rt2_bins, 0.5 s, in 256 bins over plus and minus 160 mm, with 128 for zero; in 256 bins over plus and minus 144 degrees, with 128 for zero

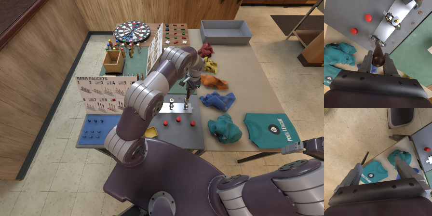R 323 -434 359, 0 0 -100, 0 100 0, 94. L 555 83 234, 1 -1 -100, 64 77 0, 33. Base. Head 25 60. Camera 5 26 921, 45 21 -87, 42 -91 0

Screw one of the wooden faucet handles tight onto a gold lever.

0 128 128 128 128 128 128 0 128 128 129 128 128 82 177 128 128 128 128 128
